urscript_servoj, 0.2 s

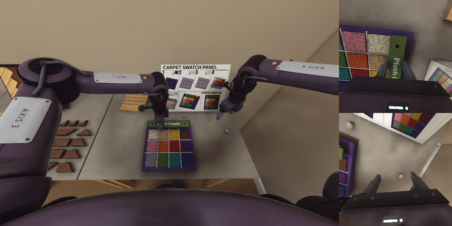R joints 116 50 -129 95 -70 15 -73, 506 -310 941, 0 0 -100, 44 -90 0, 84. L joints 98 15 -113 87 -70 8 73, 492 45 885, 0 1 -100, 100 0 0, 39. Torso joints 735. Base. Head -1 52. Camera 132 -3 1439, 62 -1 -79, -1 -100 0
servoj([2.0303, 0.8661, -2.2583, 1.6661, -1.2154, 0.2593, -1.2784]) # right
rq_move(61) # right
servoj([1.7058, 0.2593, -1.9747, 1.5227, -1.2139, 0.1440, 1.2677]) # left
rq_move(164) # left
set_torso([0.735])
set_base([0.000, 0.000, 0.0000])
set_head([-0.0097, 0.9009])

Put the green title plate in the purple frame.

servoj([1.7045, 0.2499, -1.9756, 1.4986, -1.2136, 0.1507, 1.2543]) # left
rq_move(191) # left
set_base([0.000, 0.000, 0.0003])
set_head([-0.0085, 0.9010])
